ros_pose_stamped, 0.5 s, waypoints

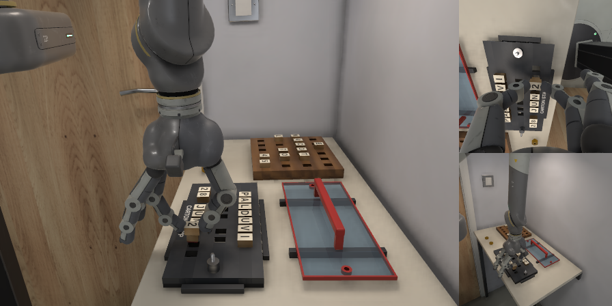R 351 -122 64, 1 4 -100, -98 20 0, 18, tips 0 -22 175, 30 95 176, 0 19 177, -30 95 176. Camera 347 -590 354, 13 92 -36, 99 -16 -4
pose: {position: {x: 0.3510, y: -0.1218, z: 0.0644}, orientation: {x: -0.631, y: 0.776, z: 0.012, w: 0.015}}
gripper: {position: 0.0181}
thumb: {thumb_x: 0.0000, thumb_y: -0.0221, thumb_z: 0.1753}
index: {index_x: 0.0303, index_y: 0.0946, index_z: 0.1762}
middle: {middle_x: 0.0000, middle_y: 0.0193, middle_z: 0.1773}
ring: {ring_x: -0.0303, ring_y: 0.0950, ring_z: 0.1764}

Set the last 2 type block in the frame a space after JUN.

pose: {position: {x: 0.3512, y: -0.1228, z: 0.0541}, orientation: {x: -0.631, y: 0.776, z: 0.012, w: 0.015}}
gripper: {position: 0.0038}
thumb: {thumb_x: 0.0000, thumb_y: -0.0088, thumb_z: 0.1707}
index: {index_x: 0.0303, index_y: 0.0945, index_z: 0.1763}
middle: {middle_x: 0.0000, middle_y: -0.0022, middle_z: 0.1683}
ring: {ring_x: -0.0303, ring_y: 0.0949, ring_z: 0.1765}
